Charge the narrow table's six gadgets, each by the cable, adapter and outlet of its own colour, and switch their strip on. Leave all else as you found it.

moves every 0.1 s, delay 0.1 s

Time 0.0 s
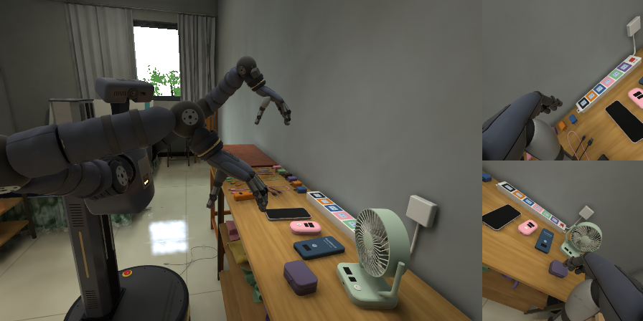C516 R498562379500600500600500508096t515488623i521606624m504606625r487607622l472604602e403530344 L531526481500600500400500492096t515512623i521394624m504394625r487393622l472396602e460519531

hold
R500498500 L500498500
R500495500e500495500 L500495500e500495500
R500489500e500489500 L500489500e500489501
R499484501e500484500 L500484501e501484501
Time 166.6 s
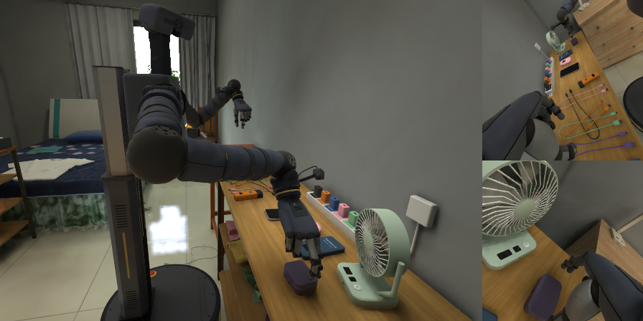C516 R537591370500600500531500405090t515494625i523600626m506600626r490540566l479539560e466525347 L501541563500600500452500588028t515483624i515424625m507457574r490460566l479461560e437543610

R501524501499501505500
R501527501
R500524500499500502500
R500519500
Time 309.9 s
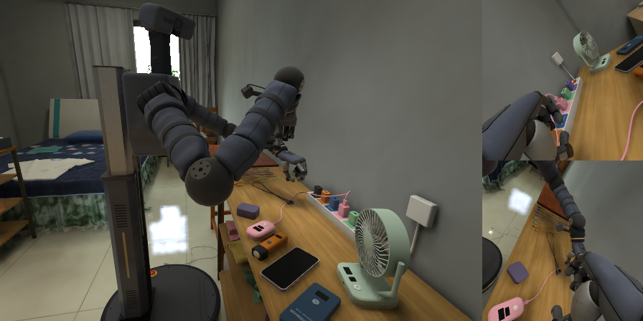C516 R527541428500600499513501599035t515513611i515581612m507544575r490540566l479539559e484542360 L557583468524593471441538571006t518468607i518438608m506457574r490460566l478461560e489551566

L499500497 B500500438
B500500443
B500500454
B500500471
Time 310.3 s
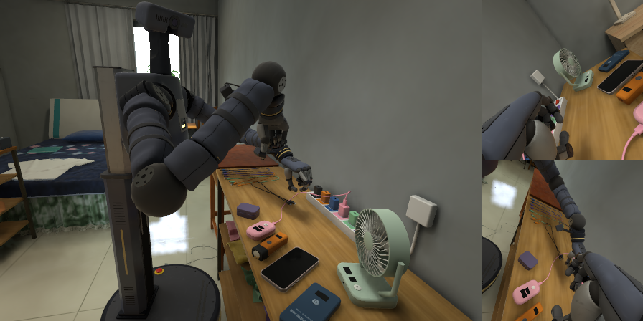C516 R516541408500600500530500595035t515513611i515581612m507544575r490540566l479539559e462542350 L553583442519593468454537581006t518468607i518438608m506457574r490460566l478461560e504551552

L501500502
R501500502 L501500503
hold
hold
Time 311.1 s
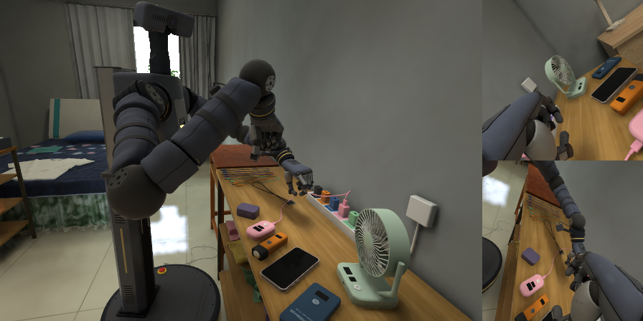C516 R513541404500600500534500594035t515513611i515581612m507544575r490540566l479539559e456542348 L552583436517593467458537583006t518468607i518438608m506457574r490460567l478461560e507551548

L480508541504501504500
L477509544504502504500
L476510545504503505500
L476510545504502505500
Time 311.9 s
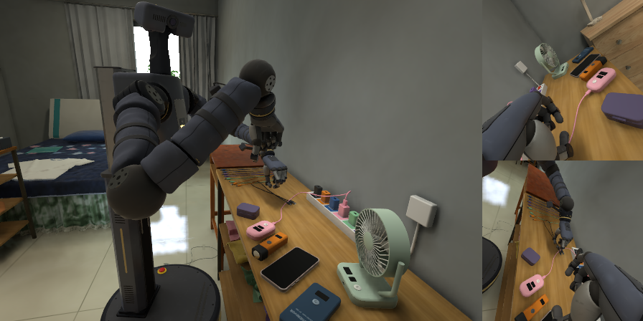C516 R513541404500600500535500594035t515513611i515581612m507544575r490540566l479539559e456542348 L532591474504597476460523589006t518468607i518438608m506457574r490460567l478461560e492545584

L477510545504502505500
L477509545504502505500
L476510545504502505500
L477510545504502505500
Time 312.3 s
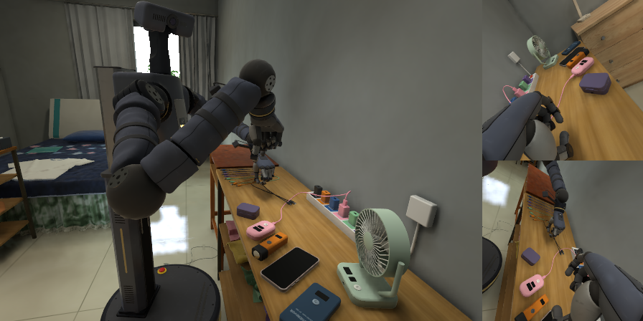C516 R513541404500600500535500594035t515513611i515581612m507544575r490540566l479539559e456542348 L521595493497598482461515591006t518468607i518438608m506457574r490460567l478461560e480537597

L477510545504502505500
L477510545504503505500
L477510545504503505500
L479511542504502505500
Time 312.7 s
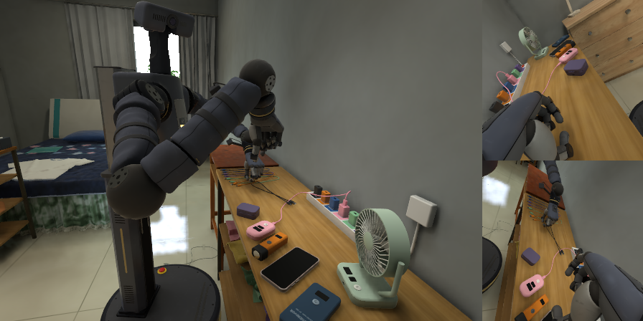C516 R513541404500600500535500594035t515513611i515581612m507544575r490540566l479539559e456542348 L511599513490599488463508593006t518468607i518438608m506457574r490460567l478461560e467529607

L485514530503501504500
L491516517
L496512507
hold
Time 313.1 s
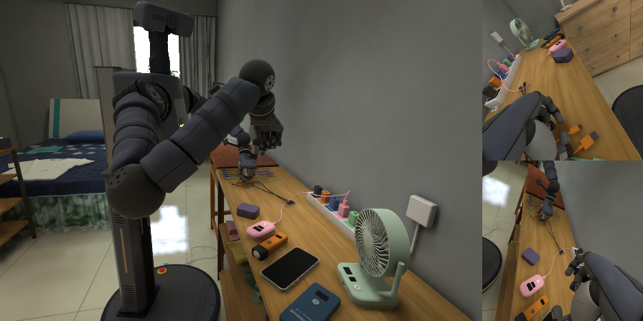C516 R513541404500600500535500594035t515513611i515581612m507544575r490540566l479539559e456542348 L505605524485598491464503593006t518468607i518438608m506457574r490460567l478461560e462527609

hold
hold
hold
hold
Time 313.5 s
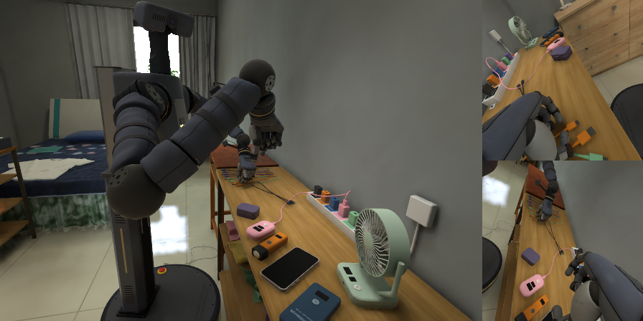C516 R513541404500600500535500594035t515513611i515581612m507544575r490540566l479539559e456542348 L505606524485598491464503593006t518468607i518438608m506457574r490460567l478461560e461527609

L501499500
hold
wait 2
L490501495501500499500t500503500i500497500
L479502490501500497500
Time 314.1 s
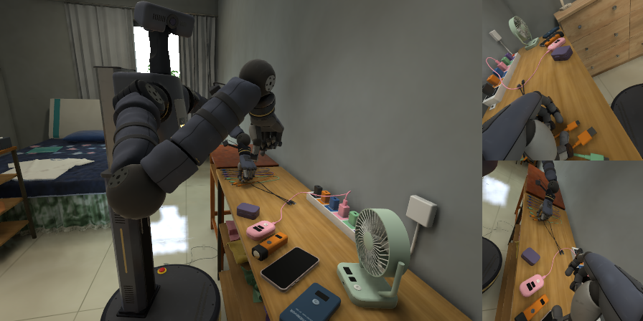C516 R513541404500600500535500594035t515513611i515581612m507544575r490540566l479539559e456542348 L505606524485599491464503593006t518468607i518438608m506457574r490460567l478461560e461527610

L473502488501500496500
L473503488501499497500
L479506490501499498500
L487508493501500498500
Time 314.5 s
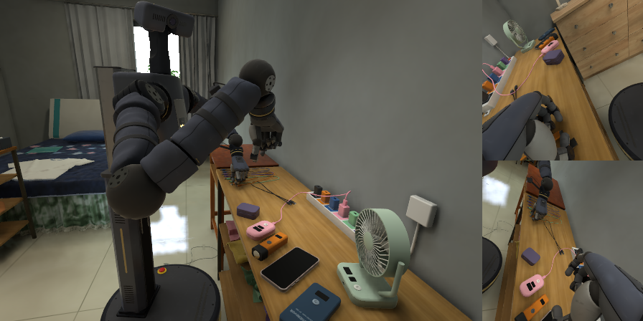C516 R513541404500600500535500594035t515513611i515581612m507544575r490540566l479539559e456542348 L494607519490599493464503593010t518471607i518435608m506457574r490460567l478461560e459528610

L497508498
L505507502
L511504505
L514501505
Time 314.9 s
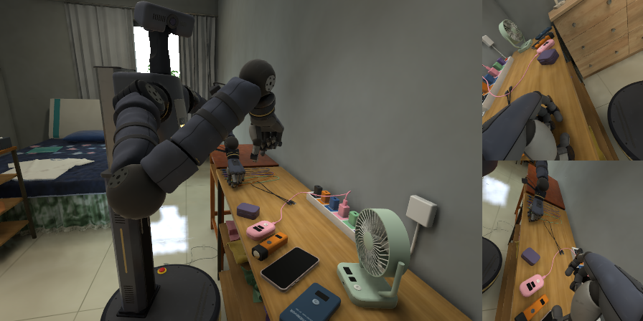C516 R513541404500600500535500594035t515513611i515581612m507544575r490540566l479539559e456542348 L493610519491599494464503593010t518471607i518435608m506457574r490460567l478461560e459529610

L516500506
L516500506
L516500506
L516500506
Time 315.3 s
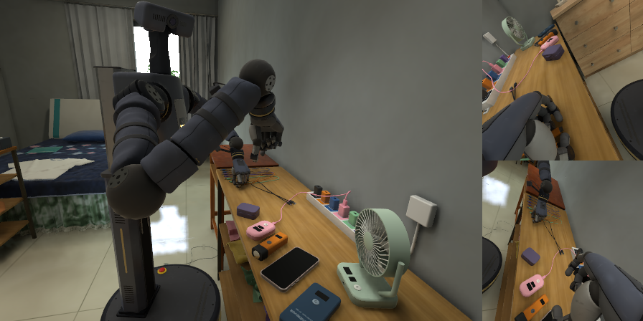C516 R513541404500600500535500594035t515513611i515581612m507544575r490540566l479539559e456542348 L499610521491599494464503593010t518471607i518435608m506457574r490460567l478461560e461529609

L515500505
L512501505
L507501503e504499499
L502502502t499500500e503499499
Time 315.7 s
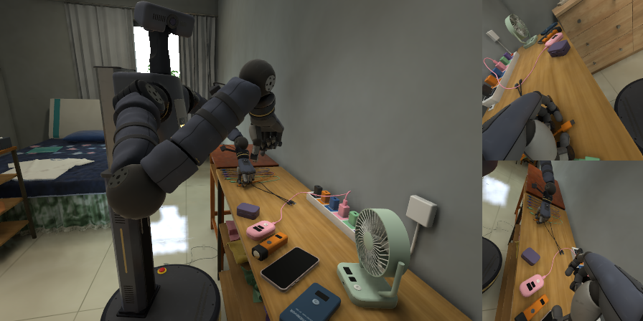C516 R513541404500600500535500594035t515513611i515581612m507544575r490540566l479539559e456542348 L506610524491599494464503593010t518471606i518435608m506457574r490460567l478461560e463529609

Le501499500
hold
hold
L504501501500497500500t498501501
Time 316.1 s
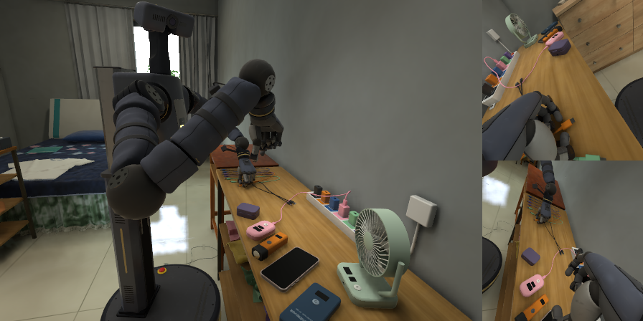C516 R513541404500600500535500594035t515513611i515581612m507544575r490540566l479539559e456542348 L506611524491599494464503593010t518470606i518435608m506457574r490460567l478461560e463529609

L506501501499494500500
L505501501499495500500t498502501
L502501501500498500500
hold
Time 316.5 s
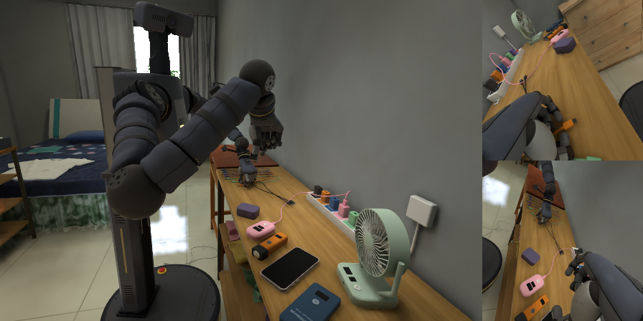C516 R513541404500600500535500594035t515513611i515581612m507544575r490540566l479539559e456542348 L507611524492599493459503591010t517471606i518435608m506457574r490460567l478461560e463529609

L500502500
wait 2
L503501501
L505501501
L504501501
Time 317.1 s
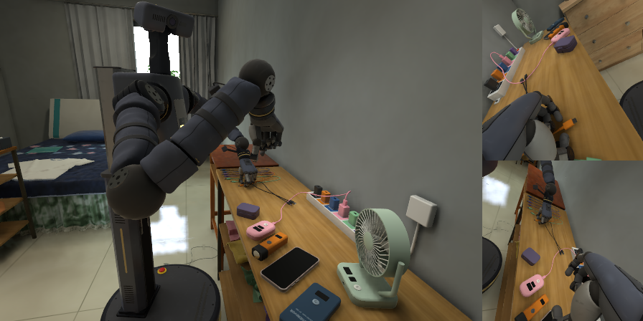C516 R513541404500600500535500594035t515513611i515581612m507544575r490540566l479539559e456542348 L508611524492599493458503591011t517472606i518435608m506457574r490460567l478461560e463529608

hold
hold
L501501501500495500500
L502501501500491500500t500500501
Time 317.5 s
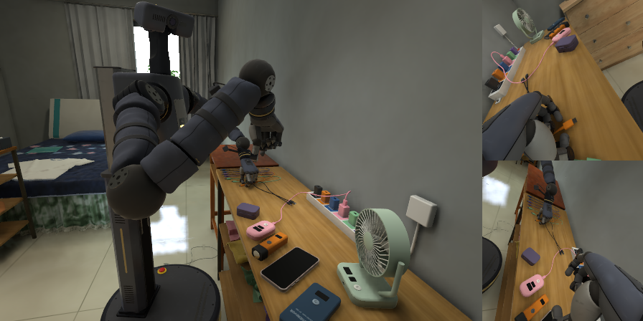C516 R513541404500600500535500594035t515513611i515581612m507544575r490540566l479539559e456542348 L509611524492599493458503591011t517472606i518435608m506457574r490460567l478461560e463529608

L502501501500490500500
L502501501500491500500
hold
hold
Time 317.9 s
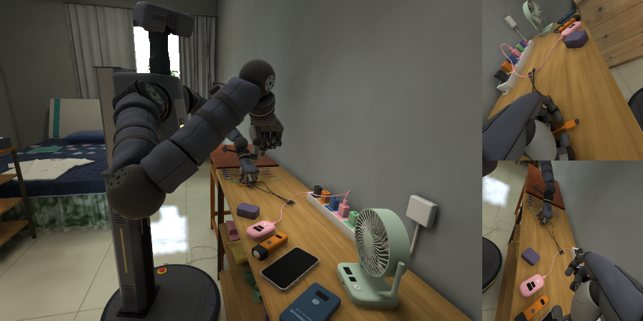C516 R513541404500600500535500594035t515513611i515581612m507544575r490540566l479539559e456542348 L510611525493599492447503585011t518471607i518435608m506457574r490460567l478461560e462529609

hold
Lt500495500i500505500
hold
Li500505500
Li501505500
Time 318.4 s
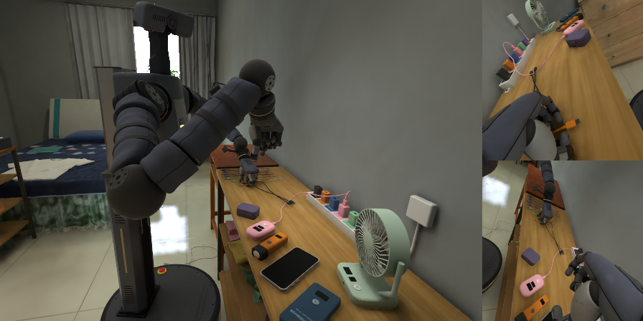C516 R513541404500600500535500594035t515513611i515581612m507544575r490540566l479539559e456542348 L510611525493599492446503584005t518468606i518439608m506457574r490460567l478461560e462529609

Li501505500
Lt500498500i501505500
Lt500497500i501505500
Lt500497500i500505500
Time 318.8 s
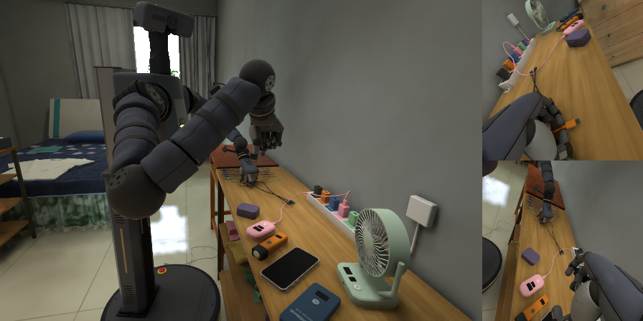C516 R513541404500600500535500594035t515513611i515581612m507544575r490540566l479539559e456542348 L510611525493599492446503584000t518466606i519444608m506457574r490460567l478461560e462529609

Lt500497500
L500501500t500497500
Lt500498499i501503498r500500499l501500499
Lt500497498i501505497m500500498r500500498l501500498
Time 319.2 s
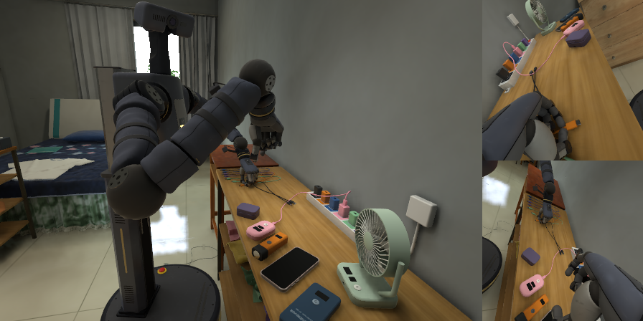C516 R513541404500600500535500594035t515513611i515581612m507544575r490540566l479539559e456542348 L510611525493599492446503584000t518463606i519447608m506457574r490460567l478461560e462529609

Lt500497498m500500497r500500497
Ll500500498
Lm500500498r500499498l500499498
hold
Lm500500499r500499499
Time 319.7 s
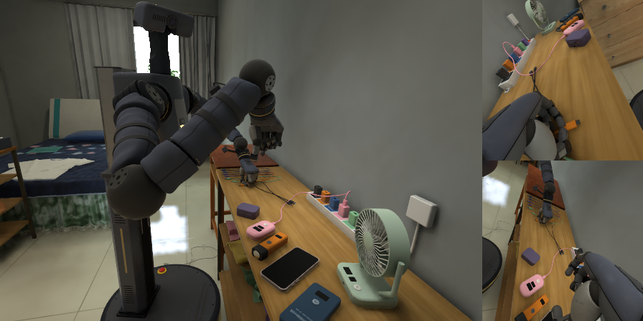C516 R513541404500600500535500594035t515513611i515581612m507544575r490540566l479539559e456542348 L510611525493599492446503584000t518463606i519448607m507457571r490459563l479460556e462529609

hold
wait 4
L500499500
L500496500
L500491500
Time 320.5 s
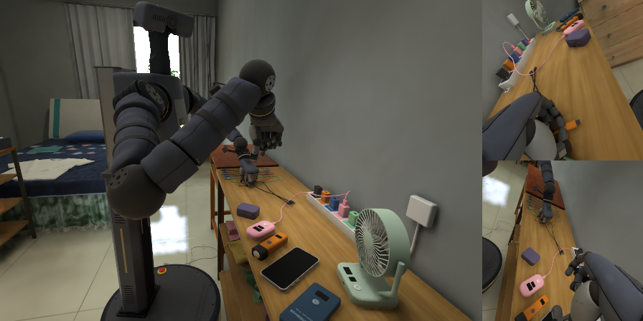C516 R513541404500600500535500594035t515513611i515581612m507544575r490540566l479539559e456542348 L510611525493599492446503584000t518463606i519449607m507457571r490459563l479460556e461529609

L500486500
L500482500
L499480500
L499483500
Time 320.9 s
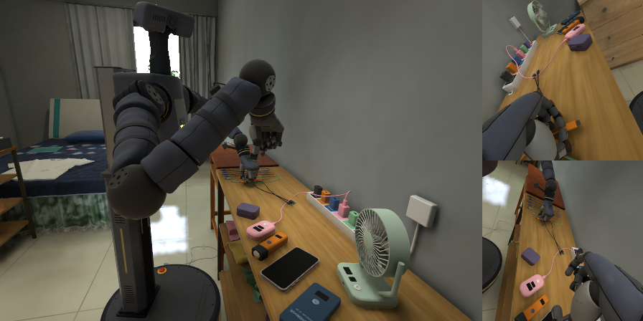C516 R513541404500600500535500594035t515513611i515581612m507544575r490540566l479539559e456542348 L510604525493599492446503584000t518463606i519449607m507457571r490459563l479460556e460526610

L500491500
Lm500500499r500500499
Ll500500499
hold
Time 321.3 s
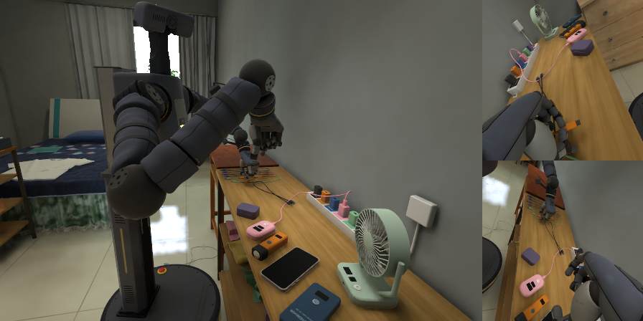C516 R513541404500600500535500594035t515513611i515581612m507544575r490540566l479539559e456542348 L510601525493599492446503584000t518463606i519449607m507456570r490459562l479460556e459525611

Lm500500499
hold
L501497502499499501500
L507486509496497505500
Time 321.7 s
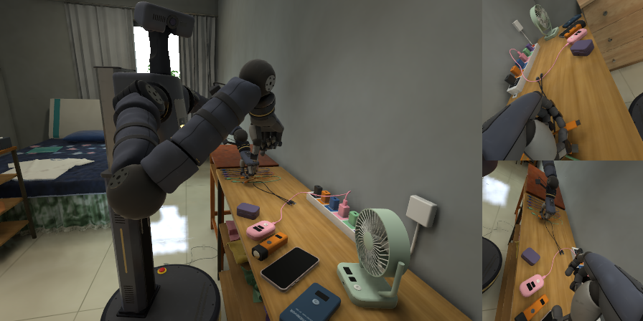C516 R513541404500600500535500594035t515513611i515581612m507544575r490540566l479539559e456542348 L510601525493599492446503584000t518463606i519449607m507456569r490459562l479460556e459524611

L513473517494495508500
L517466522492494510500
L517464523491494511500
L518462523490494512500
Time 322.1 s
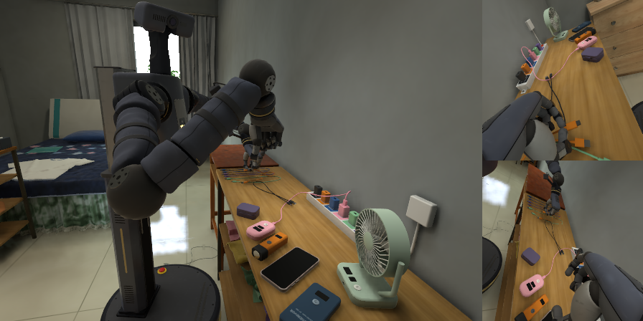C516 R513541404500600500535500594035t515513611i515581612m507544575r490540566l479539559e456542348 L514591531484597484440504580000t518463606i519449607m507456569r490459562l479460556e456520612

L519461523490493511500
L519462523490492511500
L518462523490492511500
L519461524490492510500
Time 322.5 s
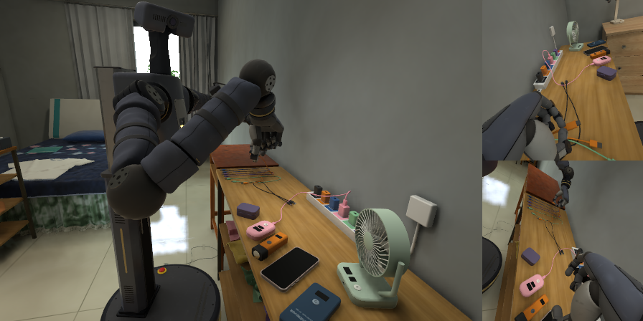C516 R513541404500600500535500594035t515513611i515581612m507544575r490540566l479539559e456542348 L522573541470589465430504572000t518463606i519449607m507456569r490459562l479460556e453515613

L520461524490491509500
L520461524490490509500
L519461524489490509500
L518461523490490509500
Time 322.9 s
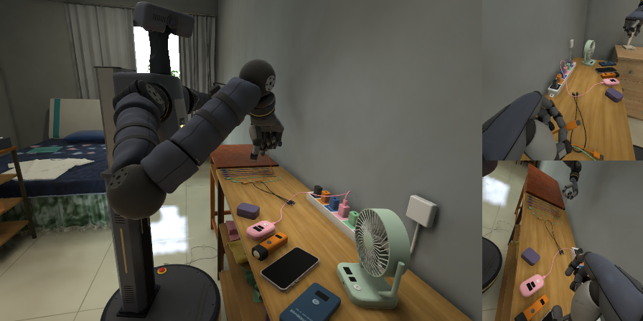C516 R513541404500600500535500594035t515513611i515581612m507544575r490540566l479539559e456542348 L529557550465579450422505562000t518463606i519449607m507456569r490459562l479460556e453514613

L517460521490490508500
L515459518491492507500
L512459516492493506500
L509460512492494505500
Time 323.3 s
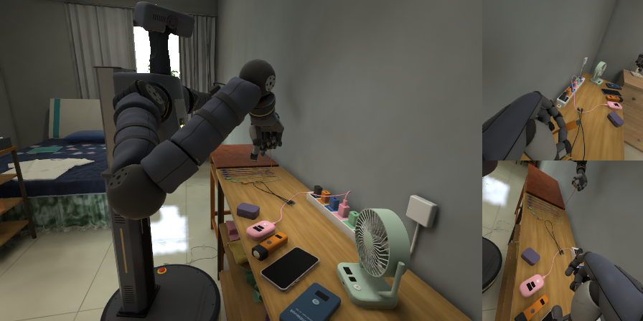C516 R513541404500600500535500594035t515513611i515581612m507544575r490540566l479539559e456542348 L536540559465566434414504550000t518463606i519449607m507456569r490459562l479460556e455514613

L507460509493495504500e504495500
L505460507494496504500e504494500
L504460506495496503500
L503461504495497503500r500500499
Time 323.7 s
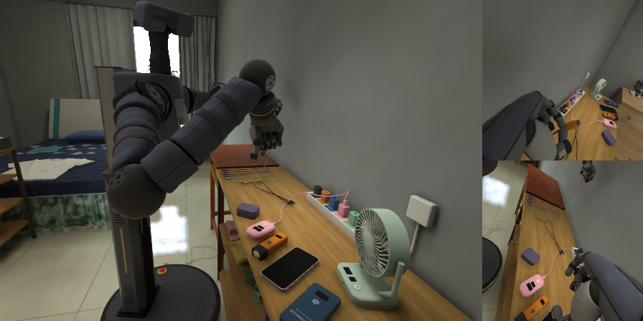C516 R513541404500600500535500594035t515513611i515581612m507544575r490540566l479539559e456542348 L540520563466556424409503542000t518464606i519449607m507456569r490459562l479460556e458512612

L501461502495497502500m500500499l500500499
L501462502495497502500r500499498
L501461502495498502500
L501461502495498502500
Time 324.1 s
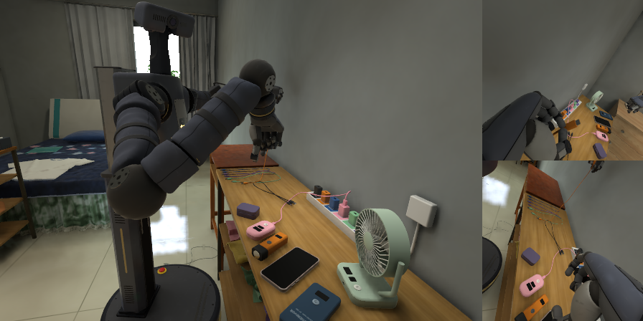C516 R513541404500600500535500594035t515513611i515581612m507544575r490540566l479539559e456542348 L541503564468549419407502538000t518464606i519449607m507456568r490459560l478460555e461510611

L502462502495498502500
L501462503495497502500
L501462503495497502500
L501461502495498502500e512490494
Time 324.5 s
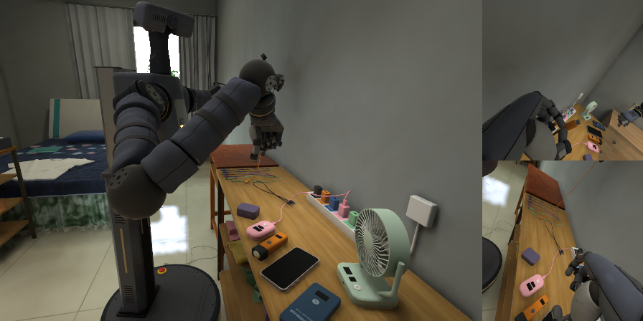C516 R513541404500600500535500594035t515513611i515581612m507544575r490540566l479539559e456542348 L541486565470542414406502534000t518464606i519449607m507456568r490458560l478460555e466508610

L501461502496498502500e513488494
L501461502496497502500e511488494
L501463502495497502500
L500466502495498502500
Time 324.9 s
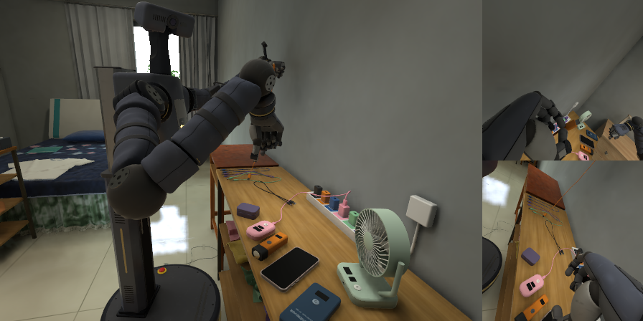C516 R513541404500600500535500594035t515513611i515581612m507544575r490540566l479539559e456542348 L542471566472536411405502531000t518464606i519449607m507456568r490458560l478460555e470504608

L501471502496498501500
L501483500498499501500
hold
hold
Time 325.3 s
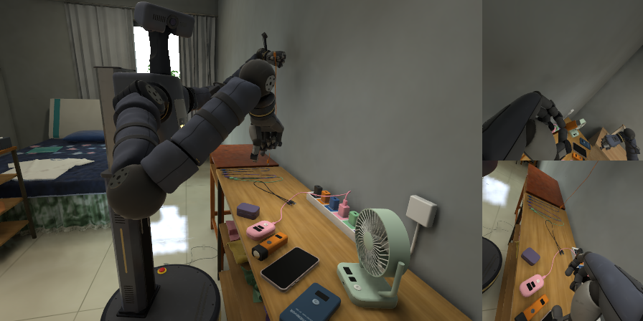C516 R513541404500600500535500594035t515513611i515581612m507544575r490540566l479539559e456542348 L542459566474531409404501528000t518464606i519449607m507456568r490458560l478460555e474500605

hold
hold
hold
hold
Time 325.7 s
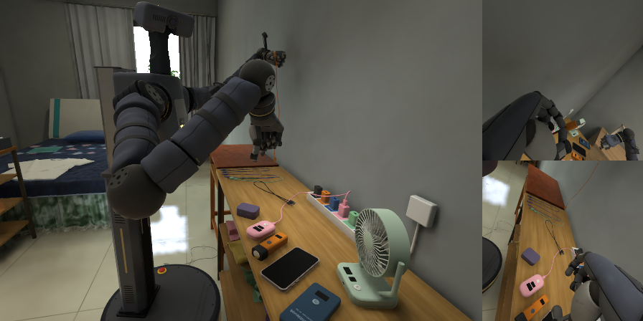C516 R513541404500600500535500594035t515513611i515581612m507544575r490540566l479539559e456542348 L542459566473531409404501528000t518464606i519449607m507456568r490458560l478460555e475500605

hold
hold
hold
hold
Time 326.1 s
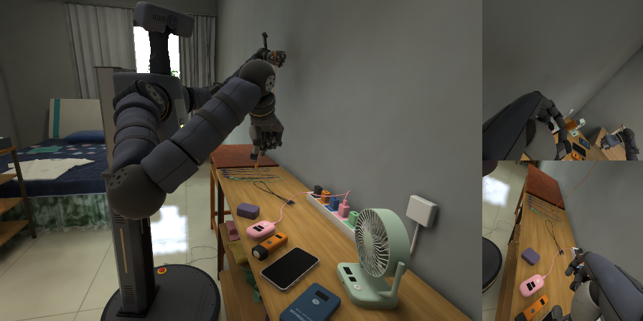C516 R513541404500600500535500594035t515513611i515581612m507544575r490540566l479539559e456542348 L542459566473531409404501528000t518464606i519449607m507456568r490458560l478460555e475500605

hold
hold
hold
hold
